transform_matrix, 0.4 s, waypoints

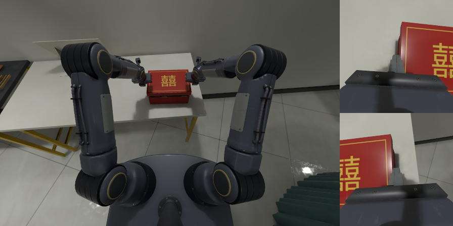R 661 -142 129, 49 7 -87, 6 -100 -5, 0. L 651 159 129, 50 -4 -87, 1 -100 5, 0. Base. Head 0 60. Camera 43 0 779, 50 0 -87, 0 -100 0
right matrix: 0.868 0.058 0.494 0.661 0.025 -0.997 0.075 -0.142 0.497 -0.053 -0.866 0.129; gripper: 0.000
left matrix: 0.867 0.009 0.498 0.651 0.032 -0.999 -0.039 0.159 0.497 0.050 -0.866 0.129; gripper: 0.000
base: 0.000 0.000 0.000
head: 0.000 1.045

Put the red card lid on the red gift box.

right matrix: 0.866 0.064 0.496 0.658 0.025 -0.996 0.086 -0.138 0.500 -0.062 -0.864 0.131; gripper: 0.003
left matrix: 0.864 0.001 0.503 0.649 0.030 -0.998 -0.050 0.155 0.502 0.058 -0.863 0.132; gripper: 0.005
head: 0.000 1.044
